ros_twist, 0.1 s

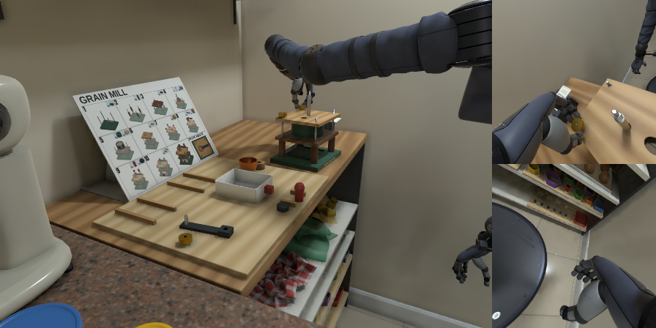R 96 -290 488, -37 0 -93, 93 0 -37, 60, tips 15 9 125, 21 84 126, 4 85 125, -12 85 122, -28 87 109. L 644 16 1069, 0 0 -100, 12 99 0, 23, tips 14 -28 124, 24 -67 125, 6 -65 124, -10 -43 56, -22 -42 51. Camera -155 956 1308, 71 -61 -35, -65 -76 -1

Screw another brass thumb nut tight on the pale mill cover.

right_twist: {linear: {x: 0.000, y: 0.000, z: 0.000}, angular: {x: 0.00, y: 0.00, z: 0.00}}
right_gripper: {position: 0.060}
right_thumb: {thumb_x: 0.000, thumb_y: 0.000, thumb_z: 0.000}
right_index: {index_x: 0.000, index_y: 0.000, index_z: 0.000}
right_middle: {middle_x: 0.000, middle_y: 0.000, middle_z: 0.000}
right_ring: {ring_x: 0.000, ring_y: 0.000, ring_z: 0.000}
right_little: {little_x: 0.000, little_y: 0.000, little_z: 0.000}
left_twist: {linear: {x: 0.002, y: 0.002, z: -0.004}, angular: {x: -0.02, y: -0.01, z: 0.52}}
left_gripper: {position: 0.023}
left_thumb: {thumb_x: 0.000, thumb_y: 0.000, thumb_z: 0.000}
left_index: {index_x: 0.000, index_y: 0.000, index_z: 0.000}
left_middle: {middle_x: 0.000, middle_y: 0.000, middle_z: 0.000}
left_ring: {ring_x: 0.000, ring_y: 0.000, ring_z: 0.000}
left_little: {little_x: 0.000, little_y: 0.000, little_z: 0.000}
